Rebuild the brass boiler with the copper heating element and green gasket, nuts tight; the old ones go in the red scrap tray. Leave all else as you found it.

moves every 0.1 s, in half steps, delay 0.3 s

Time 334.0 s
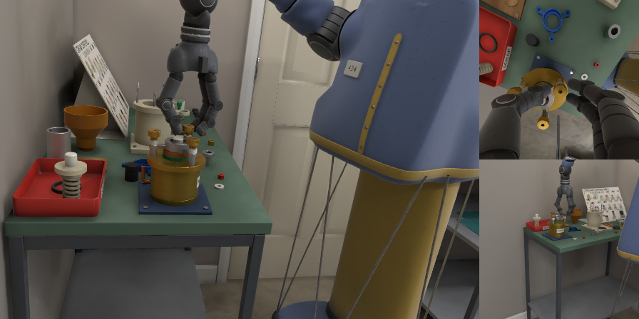C519 R479558470500600500577500564028t500474677i515524678m485525678e456429568

R504498500500402500500
R504496500500400500500e512482498
R504496500498400499500
R504498500500402500500e512482496
R504498500500400500500
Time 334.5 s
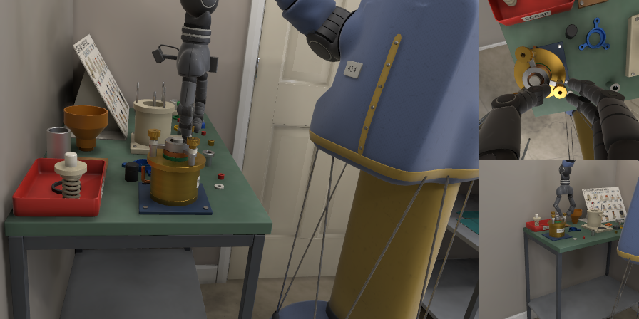C519 R479558470500600500495500600028t500474677i515524678m485525678e460423566

R504498500500402500500e517480496
R504498502500402500500
R503496503500402500500
R502496501500402500500e514482497
R502498501500400500500
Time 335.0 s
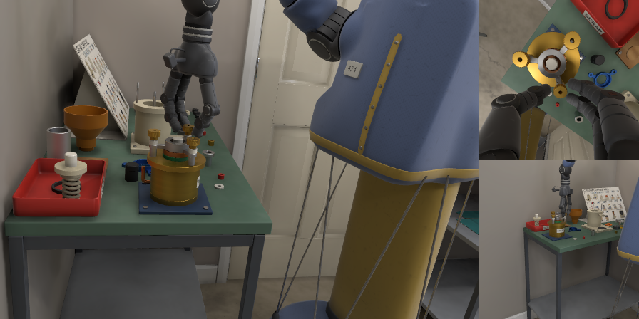C519 R480558470500600500417500555028t500474677i515524678m485525678e465418565

R504498502500418500500e513484495
R503496499500458500500
R503496499500488500500
hold
hold
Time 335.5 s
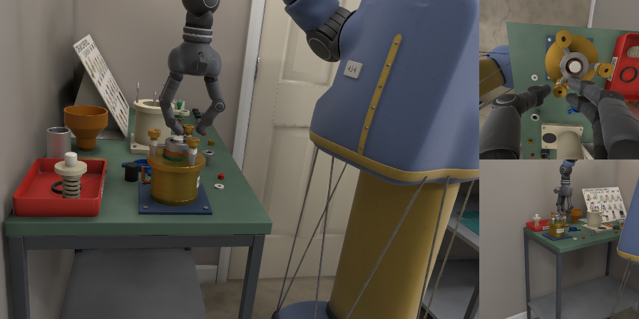C519 R480558471500600500403500477028t500474677i515524678m485525678e470412563

R502498501500504500500t500505500i500496501m500495500
R503498499500506500500
R503498499500506500500t500505500i500496500m500495500
R503498499500510500500t500505500i500494500m500495500
R504498500500522500500t500501500i500494500m500495500
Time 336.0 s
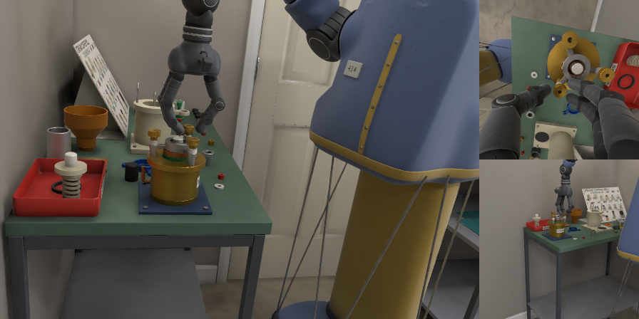C519 R480558471500600500405500467027t500475677i515524678m485524678e470412563

R503498499500536500500i500495500m500495500
R503498499500560500500t500501500i500499500m500499500e488514504
R503498497500584500500t500506498i500497499m500497499
R503498497502596501500t500511496i500495497m500495497
R503498499502598501500t500513495i500492496m500491496e481524505
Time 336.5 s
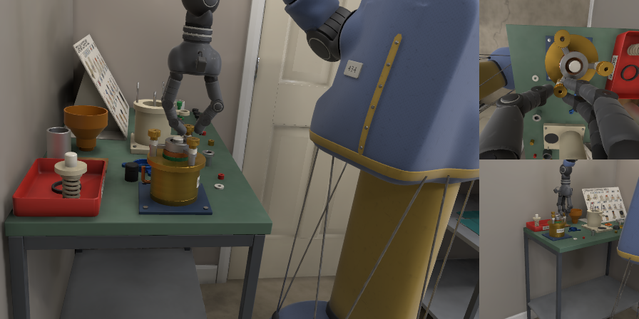C519 R480558471500600500401500484015t500479677i515517679m485517678e468413564

R503498499500598500500
R503498499499598502500e482522508
R501496498501598503500
R501496498502598501500
R500496500500598500500e482524508
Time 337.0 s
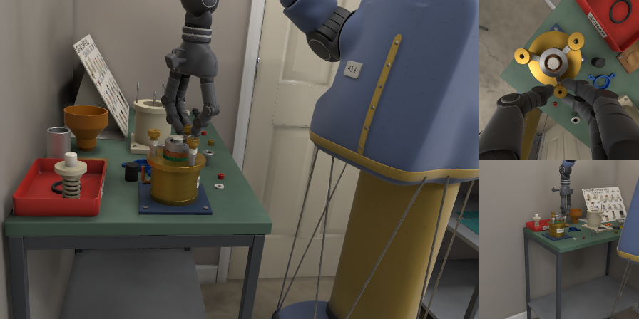C519 R480558470500600500423500564012t500481676i515516678m485516678e464419566

R502498501500598500500
R502496501502598501500e485520505
R502496501502598501500
R502498501502598501500e485522505
R502496501500598500500
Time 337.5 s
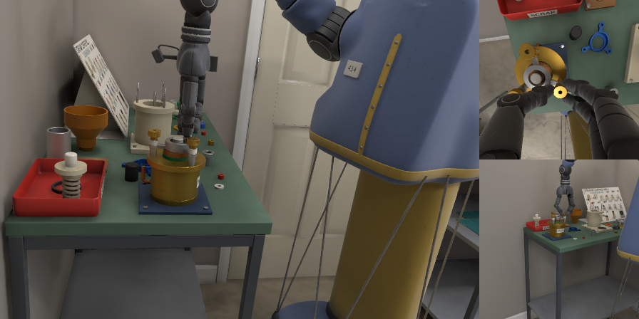C519 R479558470500600500504500600012t500481676i515515677m485516678e459424567

R502496501499598502500e485522505
R502498501502596501500
R504496502502598501500e488520504
R504496502500598500500
R504498502500598500500e489520506
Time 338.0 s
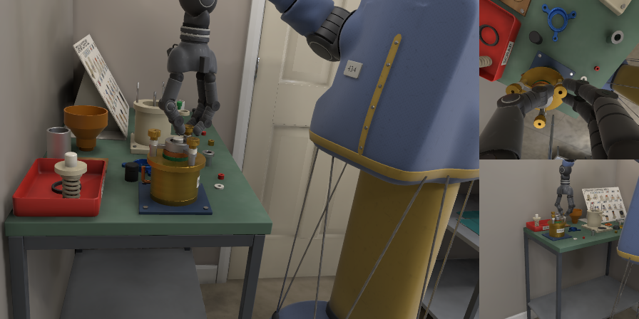C519 R479558470500600499582500557012t500481676i515515677m485516678e456430569

R504498502500598500500
R504496500502598501500
R504496500502598501500e488520502
R504498500500598500500
R504496500500598500500e490518504
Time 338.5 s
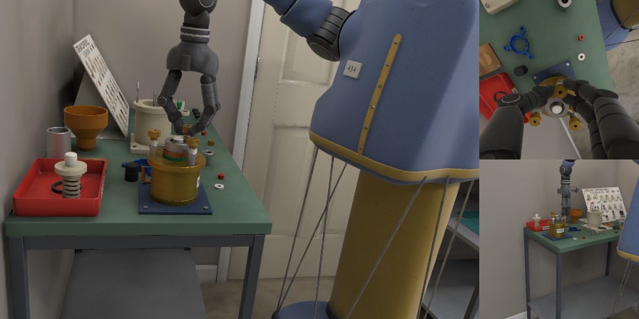C519 R479559471500600499595500470012t500481676i515515677m485516678e453435570

R504496500500598500500
R504498500502598501500e490518503
R504496500500598500500
R505496498500598500500e490520503
R505498498500600500500
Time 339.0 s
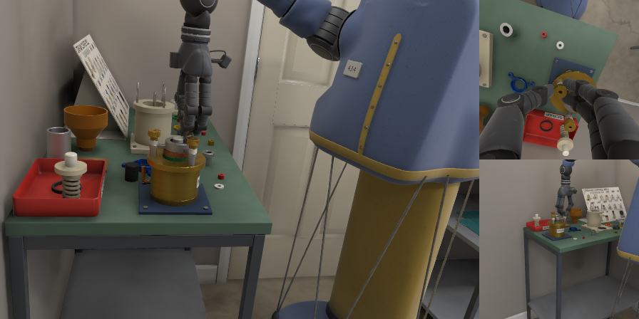C519 R479559471500600500534500406012t500481676i515516677m485516678e450439570

R505496498502590501500e492516499
R503496497500554500500
hold
R503496499
hold
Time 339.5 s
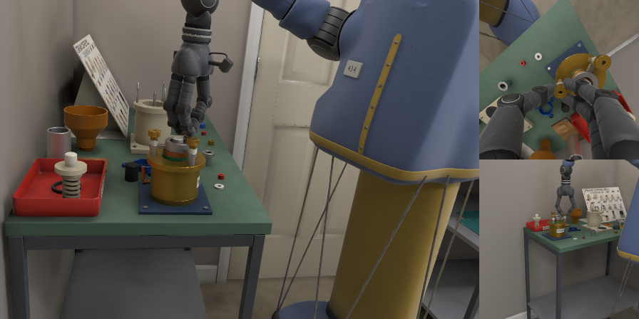C519 R479559471500600500448500414012t500481676i515516677m485516678e448444570

Rt500508497i500495499m500494498
R503496499500498500500t500502499i500499499m500498499e506488500
R503496499500494500500t500499500i500501500m500501500e512478498
R503496499500484500500t500498500i500502500m500503500e516470498
R503498499500470500500t500497500i500503500m500504500
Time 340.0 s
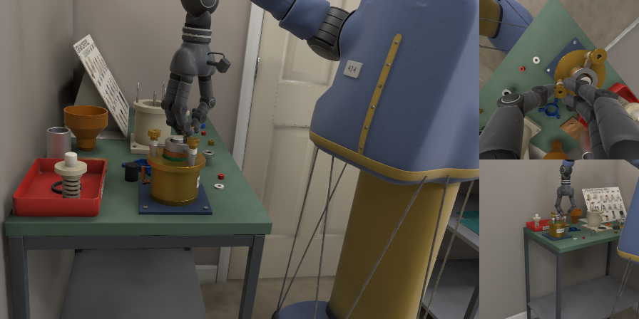C519 R479559471500600500442500419013t500481676i515516678m485516678e448444571

R502498501499442502500t500496500i500505500m500505500e508486501
R499498502500418500500t500495500i500506500m500506500
R502496501500406500500t500497500e508486501
R503498499500404500500i500503500
R503498499500406500500e509484499
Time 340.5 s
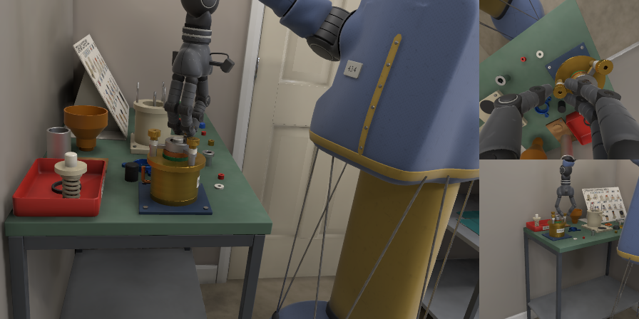C519 R479559471500600500472500404022t500476677i515520677m485521678e451438570

R501496498500410500500e502496501
R501496498500412500500
R503500499500410500500
R503498499500406500500
R503498499500404500500e507486499
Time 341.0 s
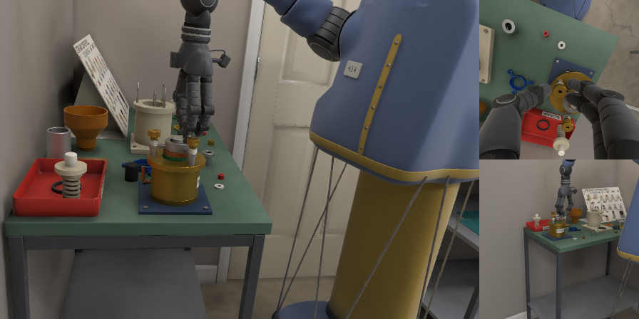C519 R479558471500600500555500416028t500474677i515524678m485524678e453434569

R503496497500406500500
R503496497500406500500e510484497
R501498498498404499500
R501498498498400499500e511484500
R503498499500402500500
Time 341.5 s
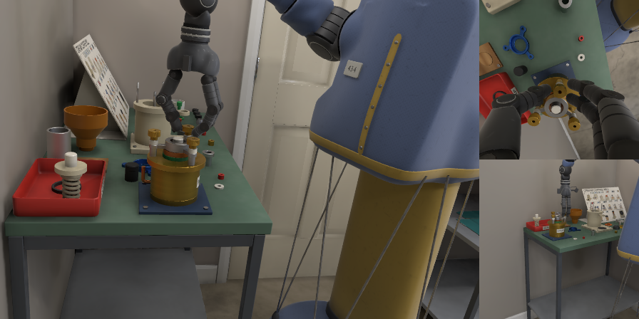C519 R479558471500600500599500488028t500474677i515524678m485524678e455431568

R505496498499402502500
R506496496500400500500e513480495
R504498500500400500500
R504498500500402500500e512482496
R504498500500402500500
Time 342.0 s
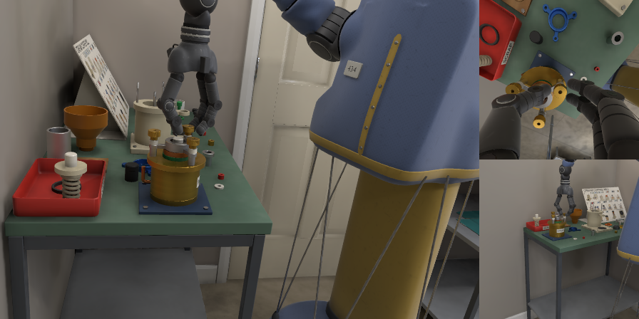C519 R479558470500600500569500572028t500474677i515524678m485524678e458426567

R504496500500400500500e515480495
R504496500498400499500
R504496500498402499500e514482497
R504498500500400500500
R504498500500400500500
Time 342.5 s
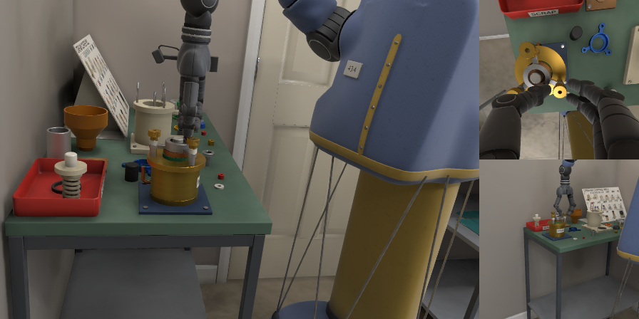C519 R479558470500600500484500599028t500474677i515524678m485524678e463420565

R504498502500400500500e515482495
R504498502500400500500
R504498502500402500500e518482494
R502496501498402499500
R502496501500402500500e518482494
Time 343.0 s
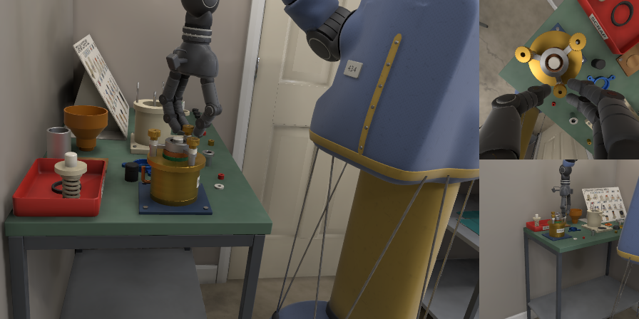C519 R480559471500600500411500546028t500474677i515524678m485524678e468414564

R502498501500422500500
R503498499500462500500
hold
hold
R502498501500502500500t500504500i500497500m500497500
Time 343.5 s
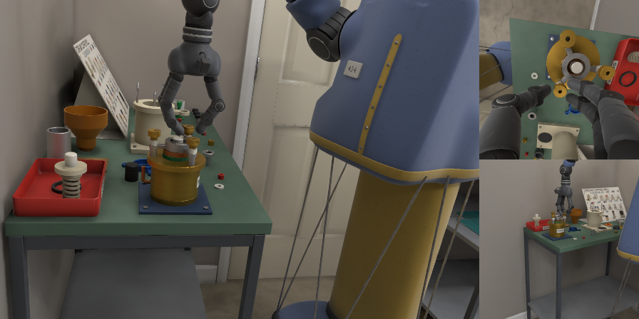C519 R480559471500600500405500468028t500474677i515524678m485524678e473409562

R503498499500504500500t500505500i500496500m500496500
R503498499500508500500t500505500m500496500
R503496499500512500500t500505500i500496500m500496500
R504496500500520500500t500501500i500496500m500496500
R505498498500534500500m500496501e475526507
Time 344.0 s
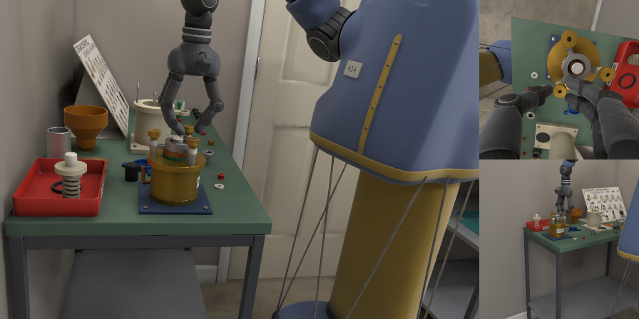C519 R480559471500600500405500469021t500478677i515521678m485522678e473409562

R503498497502558501500i500500501m500496500e461542512
R501498498502580501500t500501500m500499500
R503498499499590502500t500506498i500497499m500497498
R503498497499594502500t500511496i500493497m500494497e481524505
R503498497502598501500t500514495i500491497m500492497
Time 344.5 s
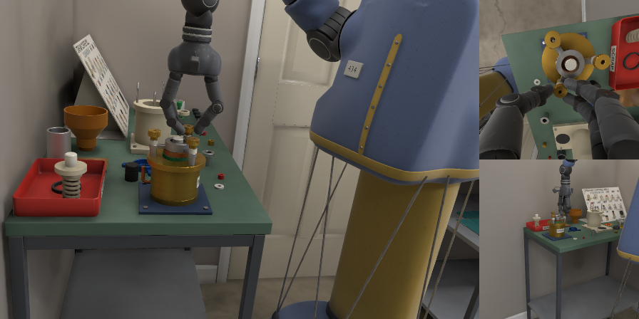C519 R480558471500600500400500505017t500479677i515518678m485518679e468414564

R501498498502598501500t500512495e481524503
R501498498500596500500i500492497
R500498500500598500500e482522508
R500498500500598500500t500511496
R500498500501598503500
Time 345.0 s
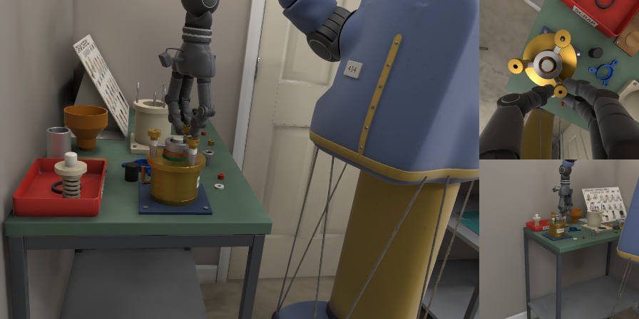C519 R480558470500600500441500581013t500481676i515517678m485516678e463420566

R500498500502598501500e485522505
R502498501500598500500
R502496501500598500500e484524507
R502498501502600501500
R502498501502598501500e488520504
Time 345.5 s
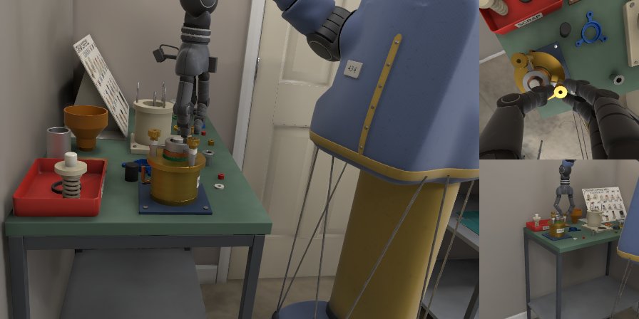C519 R479559470500600500527500596013t500481676i515516677m485516678e458426567

R502498501502598501500
R504496502500596500500e487520505
R504498502500598500500
R504498502502596501500
R504496502502594501500e497506501
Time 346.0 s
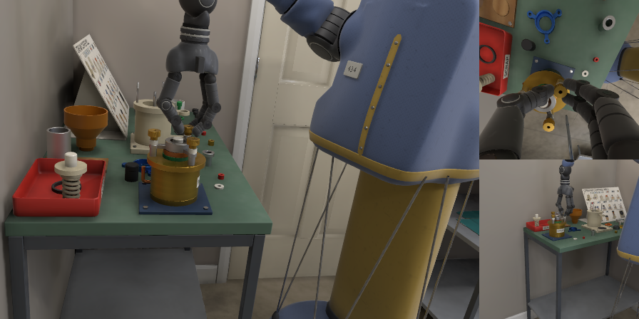C519 R479559470500600500593500536013t500481676i515516677m485516678e455431569

R504498502502592501500e502496501
R506496500499594502500
R504498500500596500500e489518506
R504498500500596500500
R506496500502598501500
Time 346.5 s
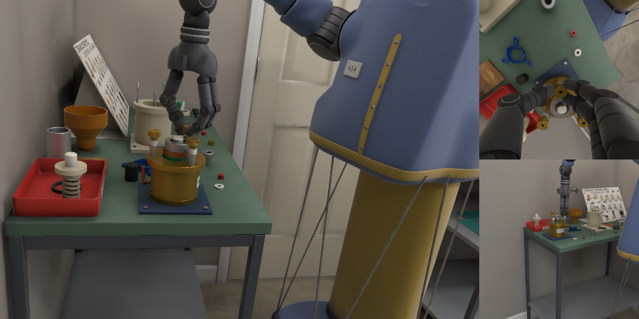C519 R479559471500600500587500451013t500481676i515517677m485516678e453434569

R504498500500598500500e488524504
R505498498500598500500
R505496498500596500500e490518503
R505498498500598500500
R505498498500596500500e492516503
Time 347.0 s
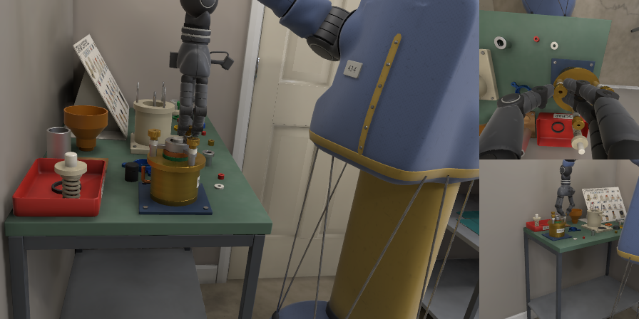C519 R479559471500600500514500401013t500481676i515516677m485516678e451438570

R503496497500570500500
hold
R503498499500506500500
hold
hold
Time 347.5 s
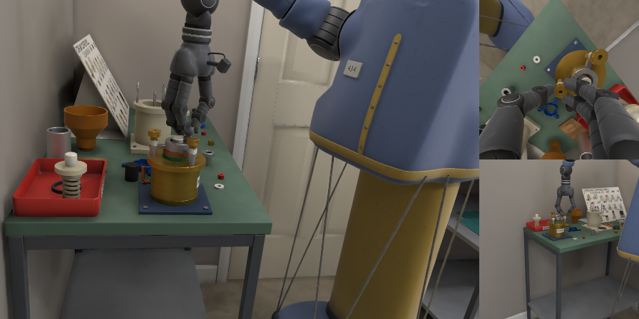C519 R479559471500600500442500419013t500481676i515516677m485516678e449442570

R503496499500496500500i500494499
R503496499500494500500t500505498i500498499m500497499
R503498499500486500500t500499500i500500499m500501500
R503498499500472500500t500498500i500502500m500502500
R503496499500444500500t500497500i500503500m500503500
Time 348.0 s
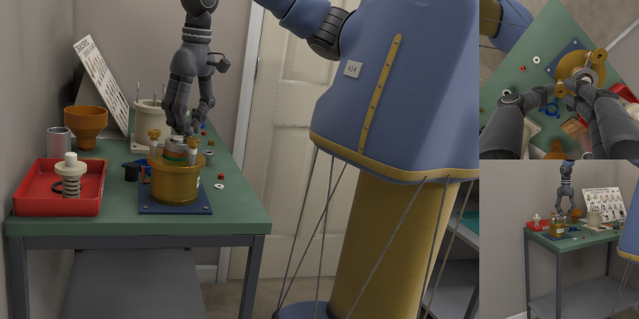C519 R479559471500600500442500418013t500481676i515517678m485516678e449442570

R503496499499420502500t500496500i500504500m500504500e506488500
R500498500499408502500t500496500i500505500m500506500
R502498501500406500500t500497500e506488500
R503498499500404500500
R501498498500406500500t500499500i500502500e509484499
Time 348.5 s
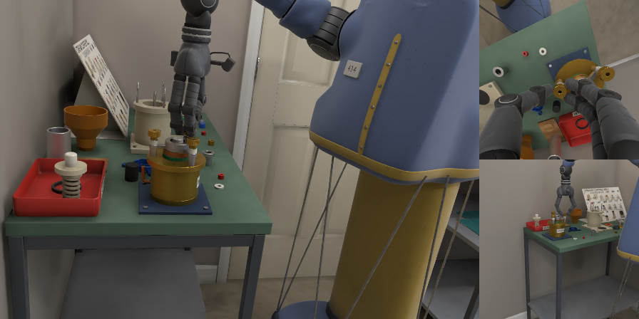C519 R479558471500600500487500401021t500477677i515521677m485520678e450440570

R501498498500404500500
R501496498500406500500
R503498499500404500500e507486499
R503498499500406500500
R503496497500404500500e510482497
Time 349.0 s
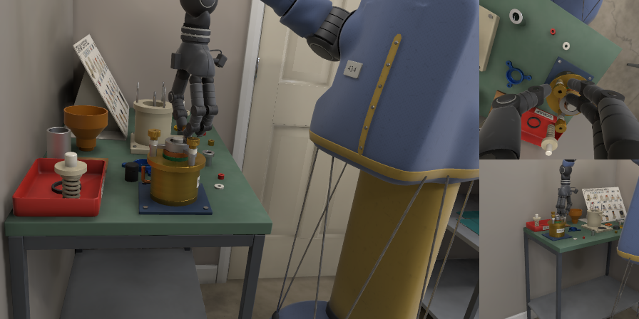C519 R479559471500600500569500428028t500474677i515524677m485524678e452436570

R503498499500404500500
R503498497500404500500e510484497
R503498497500402500500
R503496499500402500500e512482498
R503496499498402499500
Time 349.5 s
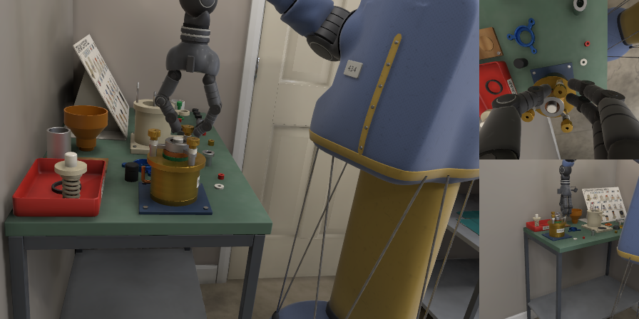C519 R479559471500600500600500508028t500474677i515525677m485524678e455431569

R503496499498400499500e512482498
R505498498500400500500
R505498498500402500500
R505498498500402500500e512484496
R504496500498400499500
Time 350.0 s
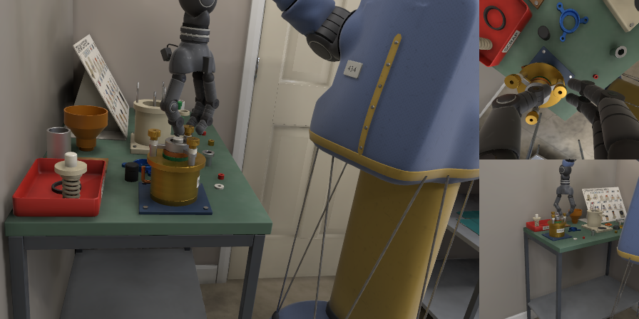C519 R479558470500600500553500585028t500474677i515525677m485524678e458426568

R504496502498402499500e516480498
R504498500500400500500
R504498500499400502500
R504498500500402500500e512484496
R504498502500402500500
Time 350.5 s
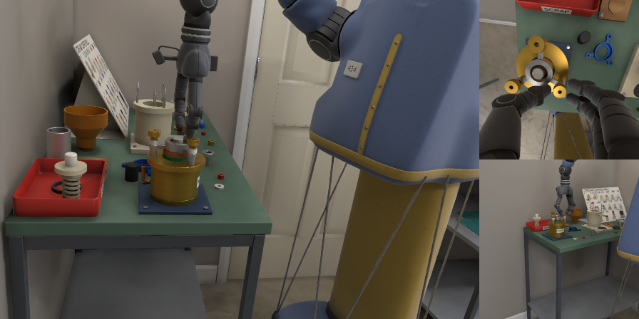C519 R479558470500600500464500593028t500474677i515525677m485524678e463420566

R504496502500402500500e517480496
R504498502500402500500
R502498501500400500500e515482495
R502496501498402499500
R502496501501426498500e512486496
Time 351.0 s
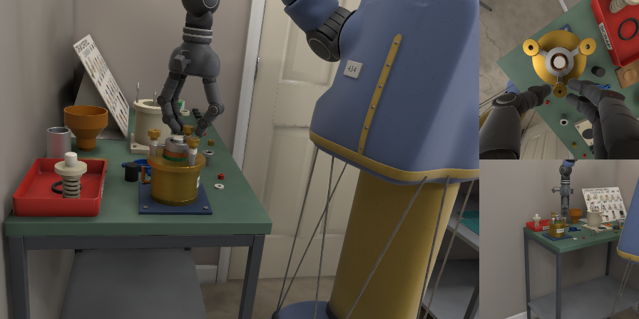C519 R480559471500600500404500527028t500474677i515525677m485524678e468414564

R504498502500466500500
R503498499500492500500
hold
Rt500501500
R503498499500502500500t500505500i500496500m500496500
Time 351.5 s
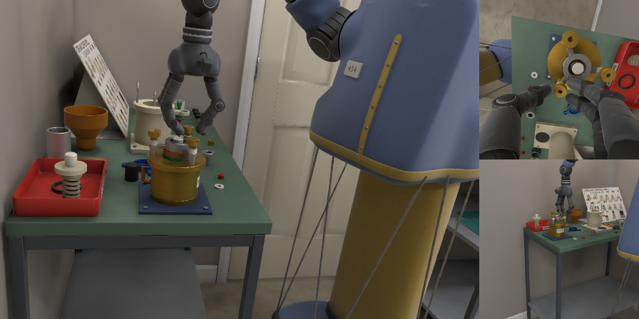C519 R480559471500600500406500467028t500474677i515525677m485524678e472410562

R503498499500504500500
R503498499499506502500t500505500m500496500
R503496499499508502500t500505500i500496500m500496500
R504496500500516500500t500500499i500496501m500496501
R503498499502528501500t500499500m500496501
